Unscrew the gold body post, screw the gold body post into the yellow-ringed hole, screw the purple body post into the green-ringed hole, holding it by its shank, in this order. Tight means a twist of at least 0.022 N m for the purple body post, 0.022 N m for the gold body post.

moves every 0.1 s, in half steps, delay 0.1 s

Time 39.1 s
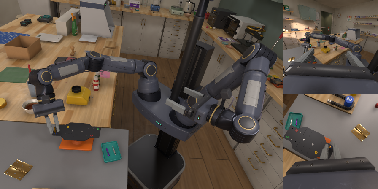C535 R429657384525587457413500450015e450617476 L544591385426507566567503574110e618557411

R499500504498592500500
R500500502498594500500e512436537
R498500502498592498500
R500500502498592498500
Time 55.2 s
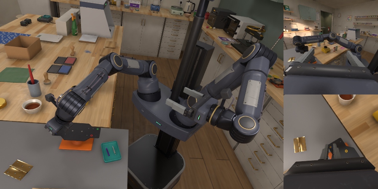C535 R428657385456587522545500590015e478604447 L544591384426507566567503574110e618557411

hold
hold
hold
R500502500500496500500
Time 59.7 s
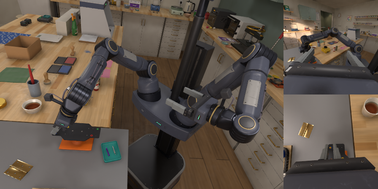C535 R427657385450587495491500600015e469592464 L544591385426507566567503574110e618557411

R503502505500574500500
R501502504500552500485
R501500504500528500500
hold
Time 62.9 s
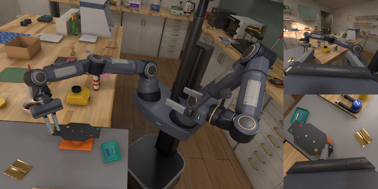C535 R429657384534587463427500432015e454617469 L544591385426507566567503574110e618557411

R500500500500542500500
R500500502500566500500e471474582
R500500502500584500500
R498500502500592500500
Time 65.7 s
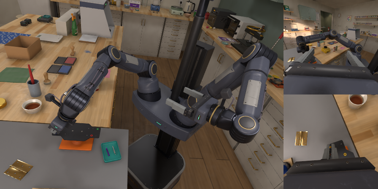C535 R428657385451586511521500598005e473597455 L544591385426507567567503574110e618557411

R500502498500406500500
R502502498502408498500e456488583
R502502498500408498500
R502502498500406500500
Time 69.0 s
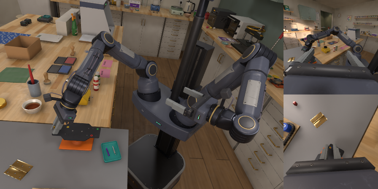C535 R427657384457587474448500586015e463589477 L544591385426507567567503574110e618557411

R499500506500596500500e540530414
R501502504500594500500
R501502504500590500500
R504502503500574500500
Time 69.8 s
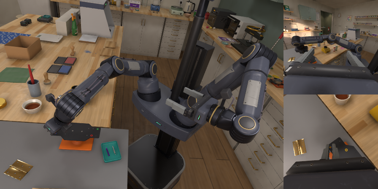C535 R428657385456587524548500587005e479605445 L544591385426507566567503574110e618557411

hold
hold
R500500502500496500500
R500500500500480500500
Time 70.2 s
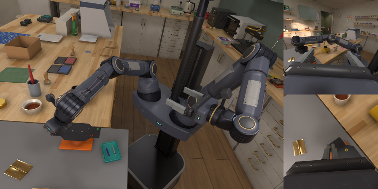C535 R428657385456586524548500588004e479605445 L544591385426507566567503574110e618557411

R500500500500460500500
R498500500498436500500e460440572
R498500498498416500500
R498500498500408500500
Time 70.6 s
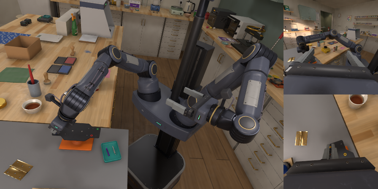C535 R428657385450587506514500599005e474596455 L544591385426507567567503574110e618557411

R500500498500404500500e455466589
R502500498500404500500
R502500498500404500500
R502500498502408500500e451522568
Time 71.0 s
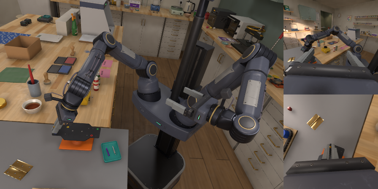C535 R428657385458587472445500583005e465588474 L544591385426507567567503574110e618557411

R502500498502408500500
R504500499500406502500
R504500499500408502500
R504500499500408500500e462578505
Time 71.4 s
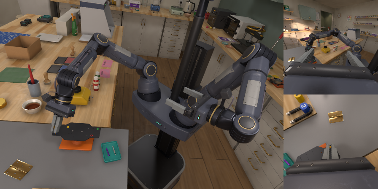C535 R428657384486587452404500529005e454595487 L544591385426507566567503574110e618557411

R504500499500406500500
R504500499498406502500
R504500501498408502500
R504500501498428502500
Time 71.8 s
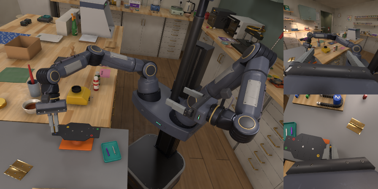C535 R429657384521587455409501459005e449611484 L543591385426507566567503574110e618557411

R504500501498448502510
R502500500500472502500
R502500500
R502500500500500500500
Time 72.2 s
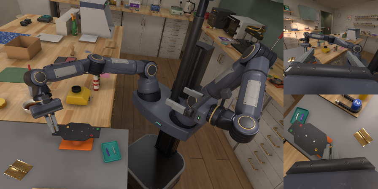C535 R429657384534587464427500432005e454617469 L543591385426507566567503574110e618557411

hold
hold
hold
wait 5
R500502502500520500500
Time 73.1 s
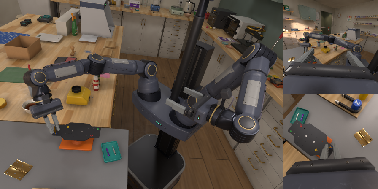C535 R429657384534587464427500432015e454617469 L544591385426507566567503574110e618557411

R500502502500542500500e471486568
R497500504500566500500
R498498500498582500500
R500498502498592500500e499440563
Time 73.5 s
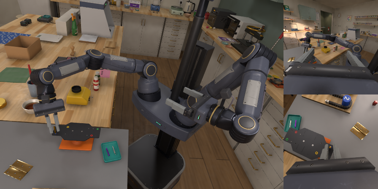C535 R429657384525587457414500449015e449613480 L543591385426507567567503574110e618557411

R500500502500596500500
R500500502500592500500
R500500502500592500500e540430481
R499500504498596500500
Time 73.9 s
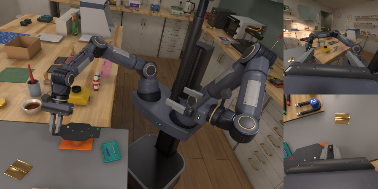C535 R428657384488587452403499523015e453598488 L544591385426507567567503574110e618557411

R500500502498596500500
R497500504500594500500e549476432
R497500504500596500500
R499502504500596500500
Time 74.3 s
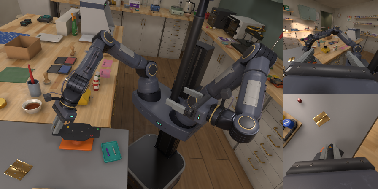C535 R428657385460587471441500580015e463588477 L544591385426507567567503574110e618557411

R501500504500594500500
R501502506500594500500
R503500505500590500500e539562412
R503500505500574500500
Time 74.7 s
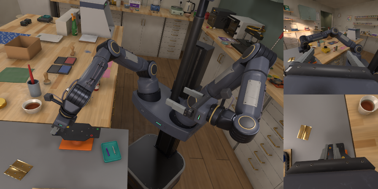C535 R427657385450587500499500600015e473593458 L544591385426507566567503574110e618557411

R501502504500552500485
R502502502500528502500
R502502502
hold
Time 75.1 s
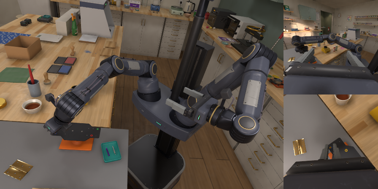C535 R428657385456587524548500588015e479605445 L544591384426507566567503574110e618557411

hold
hold
R500500502500496500500
R500500502500480500500
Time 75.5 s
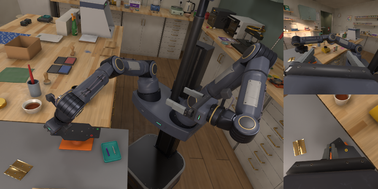C535 R428657386456586524548500588005e479605445 L544591385426507566567503574110e618557411

R500500502500460500500
R498500500500436500500
R498500500500418498500e458442584
R500502500500410498500
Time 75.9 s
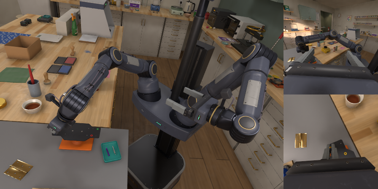C535 R427657385451586510520500598005e474595455 L544591385426507567567503574110e618557411

R500500500500408500500
R502502500502408500500e457486582
R502502500502406500500
R502502500502406500500
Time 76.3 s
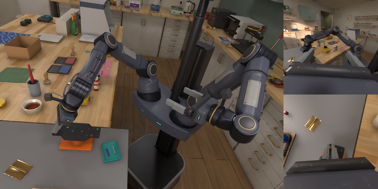C535 R428657385456586476453501588005e465588474 L544591385426507566567503574110e618557411

R504502501502408500500e450538560
R504502501502406500500
R504502501502406500500
R504500501500408502500e462576509
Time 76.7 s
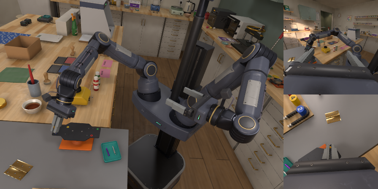C535 R428657384482587454407500537005e454595487 L544591385426507566567503574110e618557411

R504500501500406502500
R504500501500408500500
R504500501498410500500
R504500503498426502500
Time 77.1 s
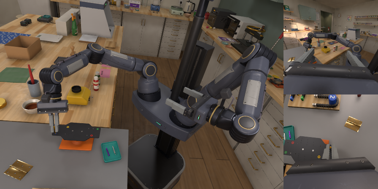C535 R429657384517587454405501468005e449611484 L543591385426507566567503574110e618557411

R502500502498446502510
R502502502498472502500
hold
R500502502500500500500
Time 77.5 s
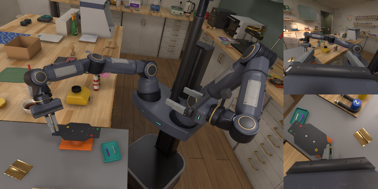C535 R429657384534587463426500432009e453616470 L544591385426507566567503574110e618557411

hold
hold
R502500502
hold
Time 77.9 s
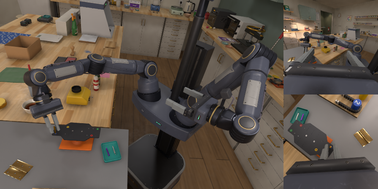C535 R429657384534587463427500432015e454617469 L544591385426507566567503574110e618557411

hold
R500500500500520500500
R500500498500542500500e474486562
R498500502500566500500
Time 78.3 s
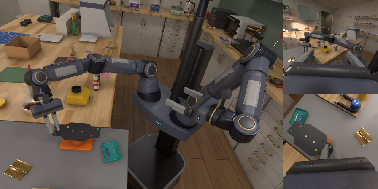C535 R429657384532587461423500437015e452616472 L544591384426507566567503574110e618557411

R498500500500584500500
R500500502500592500500
R500500502498592500500e516432533
R498500502498592500500
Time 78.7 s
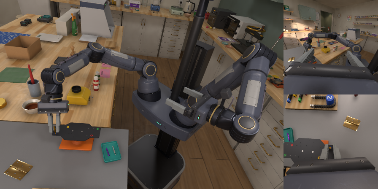C535 R428657384505587451401500490015e450606487 L544591385426507567567503574110e618557411

R500500502500594500500
R499500504500594500500e548440458
R499500504498596500500
R497500504498594500500
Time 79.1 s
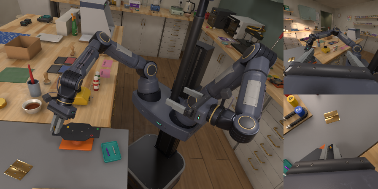C535 R428657384476587457412499548015e458591484 L544591385426507567567503574110e618557411

R497498504500594500500
R499500504500596498500e544514415
R501500504500594500500
R501502506500594500500
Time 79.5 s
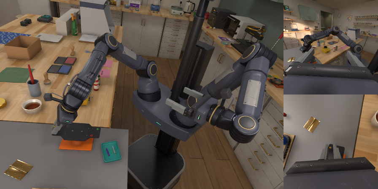C535 R427657385452587487474500596015e468589468 L544591385426507566567503574110e618557411

R503502505500592500500
R503502505500574500500
R504502503500552500485
R501500504500528500500
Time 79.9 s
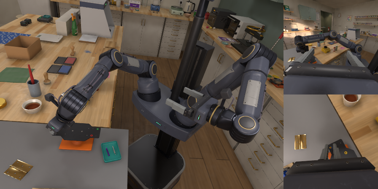C535 R428657385454587518537500593015e477600449 L544591384426507566567503574110e618557411

hold
R500500502500502502500
hold
hold
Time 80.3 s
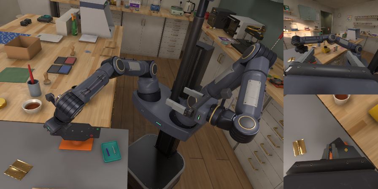C535 R428657386456587524549500587005e480605445 L544591385426507566567503574110e618557411

R500502502500496500500
R500502500500480500500
R500502500500458500500e469452549
R498502500500434500500
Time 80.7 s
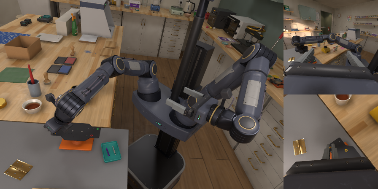C535 R428657385455586522544500590005e479603447 L544591385426507566567503574110e618557411

R498502500500416500500
R500502498500408500500
R500502498500406498500e456468587
R500502498502406498500
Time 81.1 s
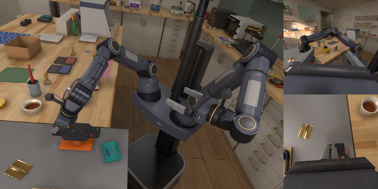C535 R427657385450586493487500599005e470589464 L544591385426507567567503574110e618557411

R502502498502406500500
R502502498500408500500e450520572
R504502499500408500500
R504502501500406502500
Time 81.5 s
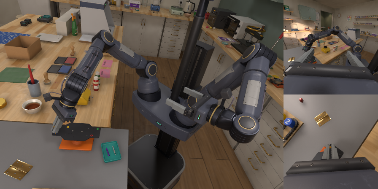C535 R428657384467587463426500567005e460589482 L544591385426507566567503574110e618557411

R504502501502406502500
R504502501502406502500e460580505
R504502501500406502500
R504502501500408502500
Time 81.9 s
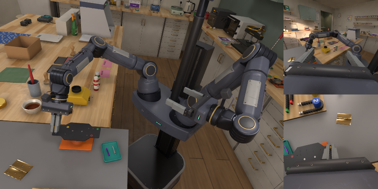C535 R429657384500587450400500501005e450603488 L544591385426507566567503574110e618557411

R504502501500410502500
R502502502500428502500
R502502502500448502510
R502502502500472502500
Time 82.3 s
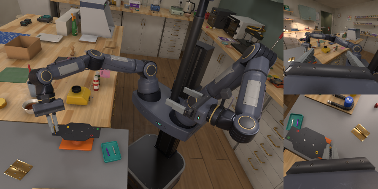C535 R429657384530587460419501441005e451615475 L543591385426507566567503574110e618557411

hold
hold
hold
hold
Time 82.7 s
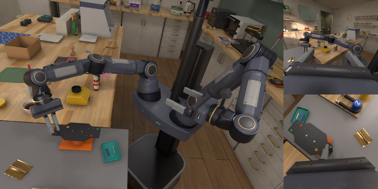C535 R429657384534587464427500431015e454616469 L543591385426507567567503574110e618557411

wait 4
R502500500
hold
hold
hold
R500500500500520500500
R500500500500542500500
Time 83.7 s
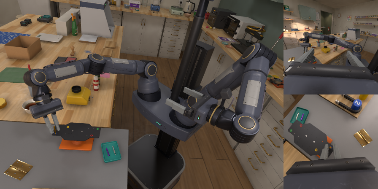C535 R429657384533587463426500433015e454616469 L544591385426507566567503574110e618557411

R500500502498564500500e470472586
R500500500498580500500
R498498502500588500500
R498500502500592500500e516432533
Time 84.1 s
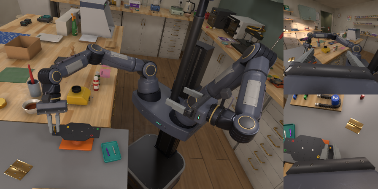C535 R429657384514587452404500470015e449610484 L543591385426507567567503574110e618557411

R500500502498596500500
R500500502498594498500
R498500502500596498500e550438460
R497500504500596500500
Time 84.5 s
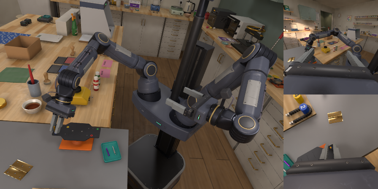C535 R428657384477587456412500547015e455594487 L544591385426507567567503574110e618557411

R499500504500594500500
R499498504500596500500e547492423
R499500504500596500500
R499502506500596500500
